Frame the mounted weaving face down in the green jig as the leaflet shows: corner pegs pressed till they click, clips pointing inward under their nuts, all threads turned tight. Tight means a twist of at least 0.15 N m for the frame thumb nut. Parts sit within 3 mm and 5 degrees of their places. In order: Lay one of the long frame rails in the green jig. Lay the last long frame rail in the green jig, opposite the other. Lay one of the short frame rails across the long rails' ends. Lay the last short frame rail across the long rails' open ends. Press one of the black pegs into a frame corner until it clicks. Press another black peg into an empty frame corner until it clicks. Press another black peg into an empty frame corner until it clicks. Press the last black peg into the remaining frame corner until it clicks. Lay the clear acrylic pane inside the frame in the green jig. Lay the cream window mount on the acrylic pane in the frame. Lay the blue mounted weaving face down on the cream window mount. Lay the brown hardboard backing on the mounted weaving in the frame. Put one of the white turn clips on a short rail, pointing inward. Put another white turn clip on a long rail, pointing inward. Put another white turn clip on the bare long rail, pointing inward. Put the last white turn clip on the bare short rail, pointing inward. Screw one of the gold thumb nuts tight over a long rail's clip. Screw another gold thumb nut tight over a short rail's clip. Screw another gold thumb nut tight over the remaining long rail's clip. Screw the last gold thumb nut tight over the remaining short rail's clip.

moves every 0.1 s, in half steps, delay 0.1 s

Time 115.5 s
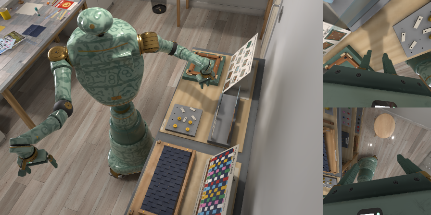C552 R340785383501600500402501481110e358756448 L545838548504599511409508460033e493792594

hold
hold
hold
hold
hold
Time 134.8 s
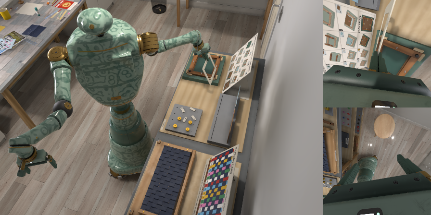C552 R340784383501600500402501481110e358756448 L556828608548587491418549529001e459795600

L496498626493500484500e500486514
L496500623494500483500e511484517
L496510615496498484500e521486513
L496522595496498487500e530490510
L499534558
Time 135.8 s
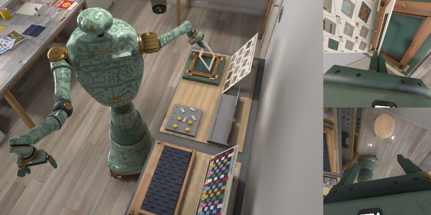C552 R340784383501600500402501481110e358756447 L554835642560579487425561526001e465791604

L500502500
hold
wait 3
L503508497499502499500
L506518497
L508524497
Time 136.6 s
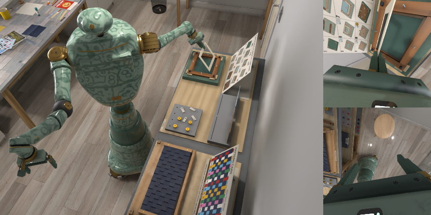C552 R340784383501600500402501481110e358756448 L555836642560578486426562526001e466792603

L507522499
L504516499
L504510501
L504504504
L504500507
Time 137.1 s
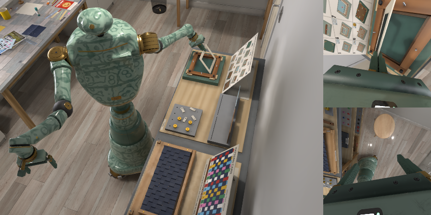C552 R340784383501600500402501481110e358756448 L557841641560578486426562526001e468792602

L503502500501496499500
L501506493504494499500
L501508490506496497500
L503506489504496499500
L501504493
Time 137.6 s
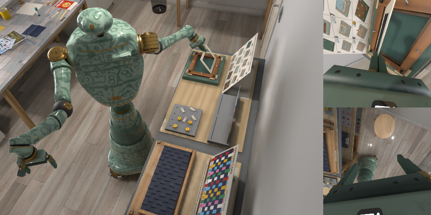C552 R340784383501600500402501481110e358756448 L557842640562578490426562526001e466795600

L501502499
L500502500
hold
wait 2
L500500500500502500540
L500500500500502500540
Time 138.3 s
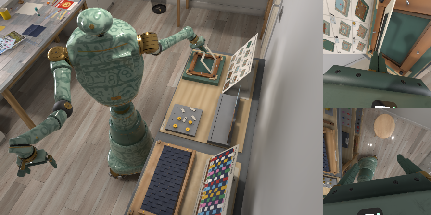C552 R340785383501600500402501481110e358756448 L557842640562578491426562525001e466795600

L500500500500500500540
L500500500500500500519
L500500500
hold
L499500501
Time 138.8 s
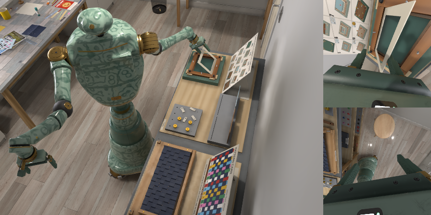C552 R340784383501600500402501481110e358756448 L558842640562578491426562526060e466795600

L492512503501500501500
L486524506503500506500
L479538507503502511500
L477548509504502518500
L479554507504502527500e528494503
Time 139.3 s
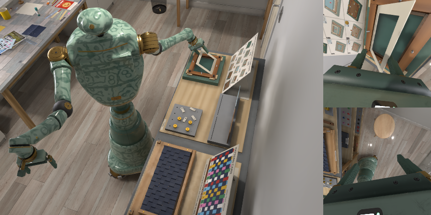C552 R340784383501600500402501481110e358756447 L554850641556583492422556528060e467795600

L483554506504504533500e541490504
L486548506506504534500
L489538506506502534500
L490528504506502534500
L492522503504502533500
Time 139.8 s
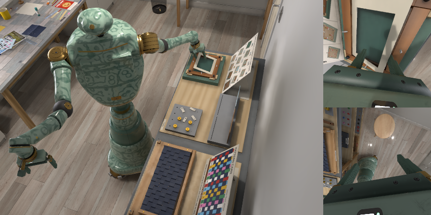C552 R340784383501600500402501481110e358756447 L550862642529596495410529532060e479791602

L494514503501502527500
L494508503500500520500
L492502503500500511500
L489498503
L490492504501500507500
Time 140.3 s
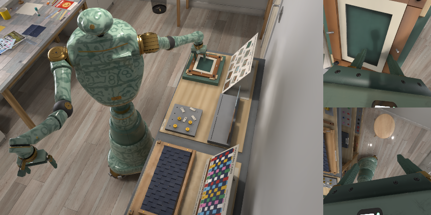C552 R340784383501600500402501481110e358756447 L548864643514599495407514533060e487787602

L493486504504500510500
L499486501504500510500
L500494500501500507500
hold
L500498500
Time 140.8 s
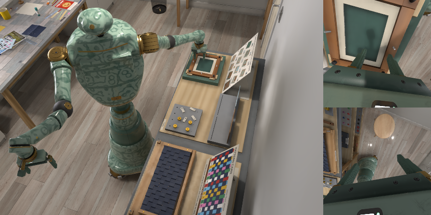C552 R340784383501600500402501481110e358756447 L547862643507600497406507533060e489785602

hold
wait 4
L501500499
hold
hold
hold
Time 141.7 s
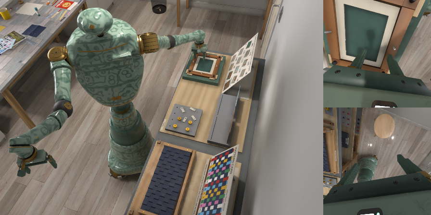C552 R340784383501600500402501481110e358756447 L547862643507600497406507533060e489786603

L500484500
L503466494
L513450473503500500500
L525444446503500500495
L538454419501500501500e490516490
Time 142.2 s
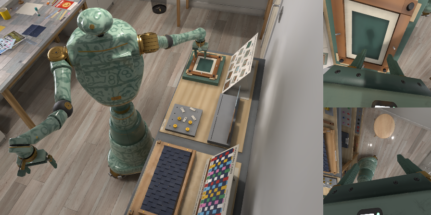C552 R340784383501600500402501481110e358756447 L550852638507600499406507533058e483787604

L548466401503500503493e508520480
L552474391e518518476
L554476390504500501496e527514476
L552476391e537510474
L554474390501500501497e544506473
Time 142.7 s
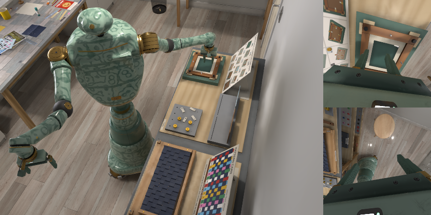C552 R340784383501600500402501481110e358756448 L563845610506600503406505533047e487791598

L554472390501500501500e552502470
L554474392504500501496e555498467
L554474392e559496463
L551474392503500500496e562492457
L551474392504500501500e565488452
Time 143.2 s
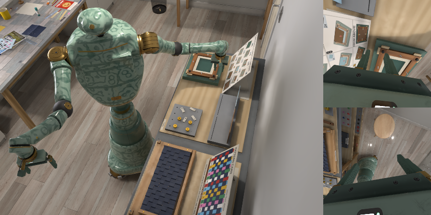C552 R340784383501600500402501481110e358756448 L577838582505600506406503533036e502790589

L551474392504500501497
L552474391
L552472391503500500496
L551474392
L551476392503502500497
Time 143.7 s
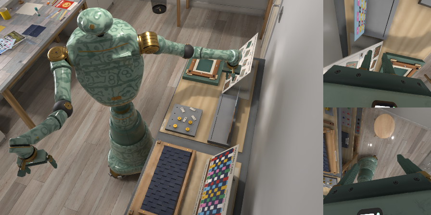C552 R340784383501600500402501481110e358756448 L590832553504599510405501533029e520784573

L548488398503502500500
L542502412503500500500
L525518446
L510526479
L501522496
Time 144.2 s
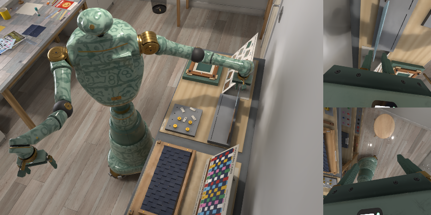C552 R340785383501600500402501481110e358756448 L599833535504599512405499533026e530776557

hold
hold
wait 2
L499500501
hold
hold
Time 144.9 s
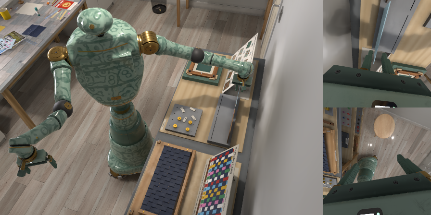C552 R340784383501600500402501481110e358756448 L599834535504599512406500533026e530777557

hold
L500508500
L500520500
L499536501
L499546501
L500542500
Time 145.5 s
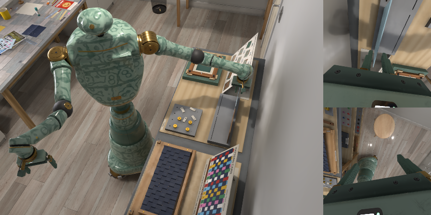C552 R340784383501600500402501481110e358756448 L599841535504599512406500533026e529778555

L500528500
L500514500
hold
hold
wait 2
L499498501499500499474
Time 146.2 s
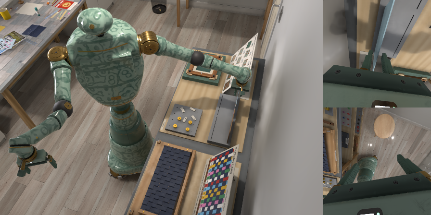C552 R340784383501600500402501481110e358756448 L599845535504599512406500533026e529779553

hold
L500498500500500500500
hold
hold
hold
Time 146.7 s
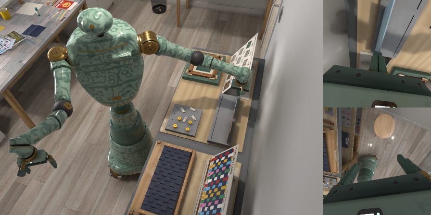C552 R340785383501600500402501481110e358756448 L599845535505599511406501533001e529779553

hold
L500476503
L500450503
L500420503
L499400501
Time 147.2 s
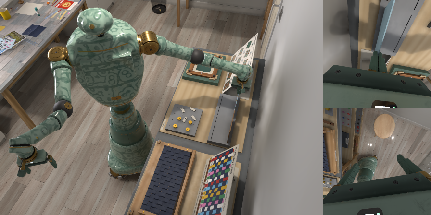C552 R340784383501600500402501481110e358756448 L599836535505599511406501533001e529777557

L499388501
L500388500
L500386503
L499386507
L493390521
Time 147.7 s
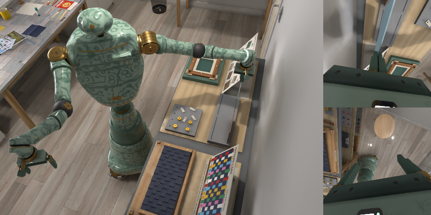C552 R340785383501600500402501481110e358756448 L599807536505599511406501533001e533769561

L483398542e506454542
L469422571e489460576
L458448596e471468600
L449480613499498499500e451492609
L448502620497498494500e435518602
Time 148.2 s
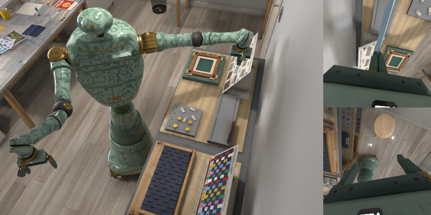C552 R340784383501600500402501481110e358756447 L590790554506599510406502533001e528762581

L448522620496500490500e421550585
L449536616496500487500e412564568
L449546616493500484500e404574554
L452548613490500482500e402580533
L454552609490500479500e401578517
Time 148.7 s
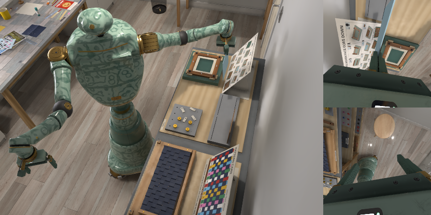C552 R340784383501600500402501481110e358756447 L578798585520598504407517533001e504779598

L454554606491500477500
L455554605491500477500
L455558605490500476500
L456558606490500476500e438556472
L456556606491500475500e449540477
